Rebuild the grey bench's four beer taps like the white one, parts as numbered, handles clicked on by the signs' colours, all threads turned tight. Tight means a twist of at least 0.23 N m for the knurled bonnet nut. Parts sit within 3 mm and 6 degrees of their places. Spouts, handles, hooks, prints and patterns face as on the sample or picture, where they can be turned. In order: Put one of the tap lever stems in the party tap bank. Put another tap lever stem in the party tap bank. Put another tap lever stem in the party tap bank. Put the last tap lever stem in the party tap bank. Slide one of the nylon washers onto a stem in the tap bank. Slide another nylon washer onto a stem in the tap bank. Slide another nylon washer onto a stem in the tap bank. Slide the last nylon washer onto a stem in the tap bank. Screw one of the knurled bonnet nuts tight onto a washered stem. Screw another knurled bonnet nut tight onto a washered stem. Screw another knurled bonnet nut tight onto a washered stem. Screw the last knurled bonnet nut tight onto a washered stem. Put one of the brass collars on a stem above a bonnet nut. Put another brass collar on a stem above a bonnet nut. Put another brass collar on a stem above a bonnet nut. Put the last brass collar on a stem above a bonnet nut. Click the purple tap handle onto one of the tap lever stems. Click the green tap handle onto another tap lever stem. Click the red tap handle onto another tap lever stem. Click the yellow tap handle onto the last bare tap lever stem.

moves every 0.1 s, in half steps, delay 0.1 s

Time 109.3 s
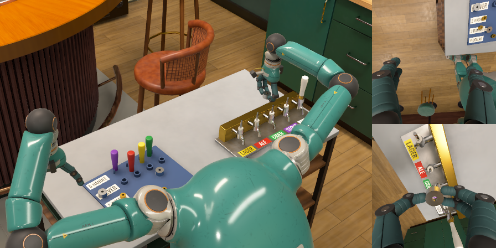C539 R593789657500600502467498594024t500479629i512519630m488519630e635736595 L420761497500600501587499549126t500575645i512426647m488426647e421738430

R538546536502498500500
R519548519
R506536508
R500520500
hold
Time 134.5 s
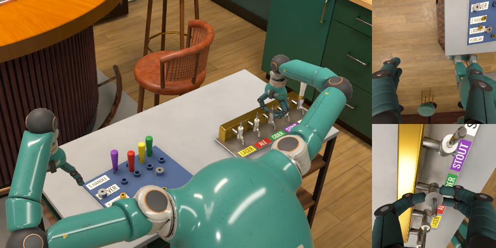C539 R599816662501600500567499426024t500477629i512518630m488520631e633742598 L420761497500600501587500549126t500575645i512426647m488426647e421738430

R496498500502610500500m500494498
R496498500502610500500t500505498i500496498
R496500502500610502500i500495498m500493497
R496500502500610502500
R496500504500610500500
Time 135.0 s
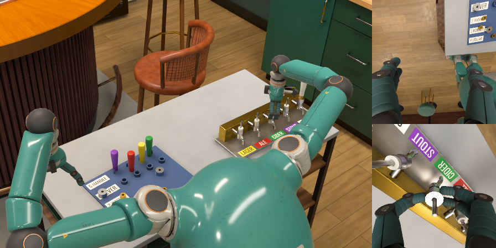C539 R599816662501600500481500402024t500478630i512518631m488520631e633741598 L420761496500600501587500549126t500575645i512426647m488426647e421738430

R496500504502612500500
R496500504502608500500e496492500
R496500506500592500500
R496498506500570500500
R498498506502540500500
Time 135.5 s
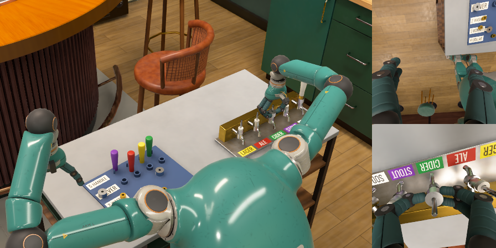C539 R599816661501600499405501468024t500478630i512518631m488520631e633740598 L420761496500600501587499549126t500575645i512426647m488426647e421738430

hold
hold
hold
R499498508500526500500t500510496i500492496m500490495
R499498508500552500500t500516492i500487493m500485492
